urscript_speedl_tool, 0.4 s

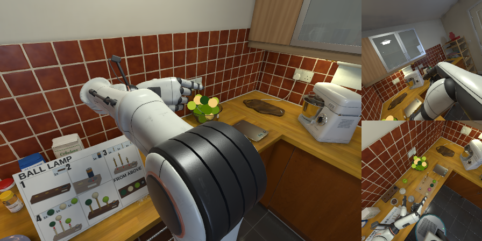R 3 248 617, 43 39 81, 90 -25 -36, 97, tips 21 -16 175, 22 143 178, 9 62 106, -14 57 94, -30 55 85. Base. Head -42 32. Camera 1631, 0 53 85, 100 0 0

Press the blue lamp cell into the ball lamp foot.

speedl(in_tool([-0.028, -0.015, 0.033, 0.03, -0.04, 0.10]), a=5)
rq_move(83)
set_thumb([0.001, 0.009, 0.002])
set_index([0.000, -0.018, 0.005])
set_middle([0.000, 0.000, 0.000])
set_ring([0.000, 0.000, 0.000])
set_little([0.000, 0.000, 0.000])
set_base([0.000, 0.000, 0.000])
set_head([0.00, 0.00])
